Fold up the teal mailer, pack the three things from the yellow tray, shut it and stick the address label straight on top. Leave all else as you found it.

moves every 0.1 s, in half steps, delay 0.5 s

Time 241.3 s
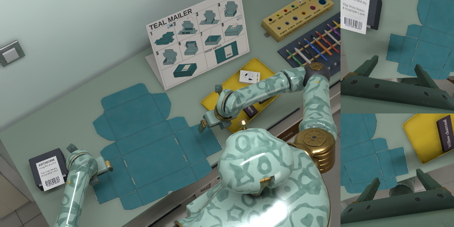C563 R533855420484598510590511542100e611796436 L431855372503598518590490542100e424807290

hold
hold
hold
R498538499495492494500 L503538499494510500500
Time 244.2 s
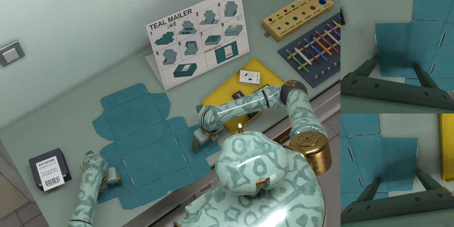C563 R529892418499600497580503560100e598818433 L434892374503600499597497523101e429825303

R487502494 L515502507
R487502494 L517502507
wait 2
R489498494512500510500 L515498507515502500500
R489494494524500518495 L513494506530500505495
R492490493531500522500 L513490504537500508500
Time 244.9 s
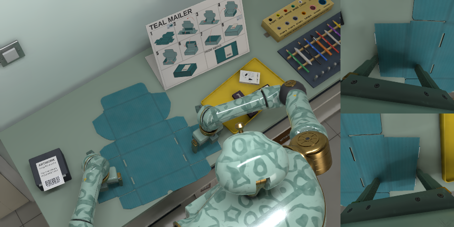C563 R529892418499600497580503560100e598818433 L435892374503600499597497523101e430825303

R492490493530500524495 L515490507538500506495
R490488499526508525500 L512488510537494501500
R489486503518516529495 L511488512535486494495
R490482505509522530500 L507484513530478486500
R490480505499526531495 L504482514524476478495
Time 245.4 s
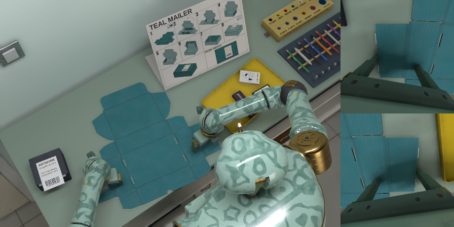C563 R528891418494600505581501559097e600819433 L434892374499600508597499524097e429825298

R496478507490522532500 L501478511518478470500
R499474504483514533495 L502476507513486464495
R501472503476506530500 L499472502508494463500
R503472499471498526495 L500472500502502461495
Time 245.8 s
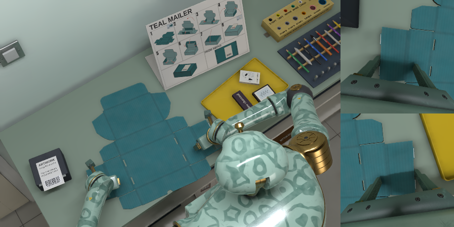C563 R529890419481595525584503554089e605821430 L433890375493595531595497530089e430825287

R501472498472490521500 L500472500498510466500
R499474497476486517495 L504474499498514472495
R495478496482488511500 L508476501496512480500
R489482494487492502495 L513482504492508487495
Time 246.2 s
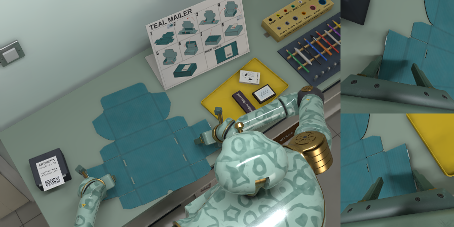C563 R528886421466591525589522539080e615820429 L432886376503591542587477543081e429823282

R484490491493494487500 L518490508485506501500
R482500492500496473495 L522500509482506517495
R480512491508498467500e418508527 L522512509481504527500
R478522489513500466495 L524522510482500530495
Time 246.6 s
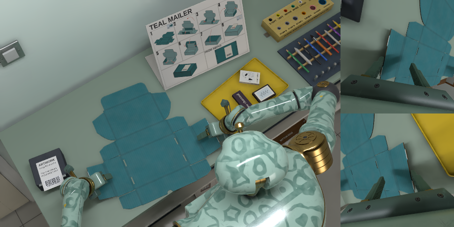C563 R529880421452588505582543537071e624812429 L432881376526587541582457539071e427819282

R484526491513500471500 L518526510487500527500
R491526495512500476495 L513526506491500522495
R496522499506500489500 L508520502497500510500
R501518498499500502495 L504516499501500498495
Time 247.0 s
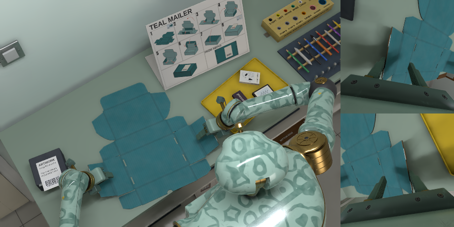C563 R527878420459591499584538539061e619811432 L434879376527591531584462539062e425819288

hold
R502502501501500503495 L502502501501500496495
hold
R500500500500502500495 L502498501502500501495
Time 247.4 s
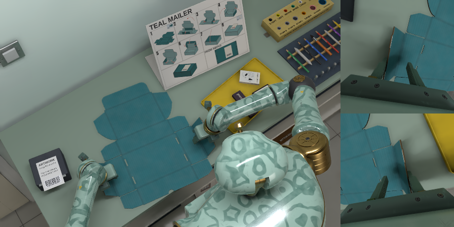C563 R524883419479598507589516542052e603814435 L437884378508597521590484541052e426821295

L502498501
R500500500500500500495 L502500501500498500495
hold
R500500500500500500495 L502498501500500500495
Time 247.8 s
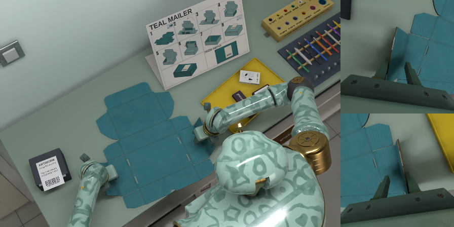C563 R524885418478597507589517542042e604815434 L437886378509597521589483541043e427822295

hold
R500500500500500500495 L502500501500500500495
L502500501
R498500499500500500495 L502500501500500500495
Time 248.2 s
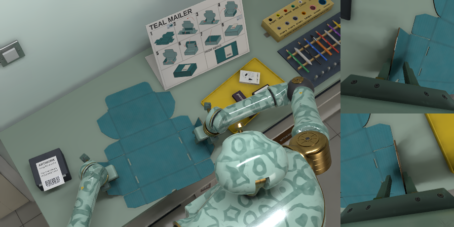C563 R524885418478597507589517541032e604815434 L437886378509597522589483541033e427822294

hold
R498500499500500500495 L502498501500500500495
hold
R500500500502500501496 L502500501500500500496
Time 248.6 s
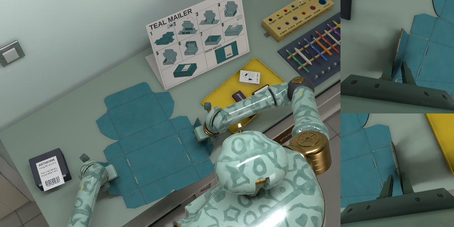C563 R524885419478597507589517542023e604815434 L437886378509597521589483542023e427822295

hold
R501500498500500500497 L503500499500500500497
hold
R500500500500502500497 L498500499500500500497
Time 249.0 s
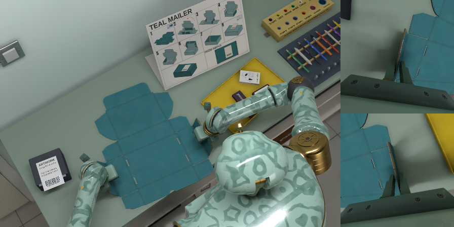C563 R524885419479597507589517542013e604815434 L437886378509597521589483541014e427822295

L498500499
hold
R502500501501500498505
hold
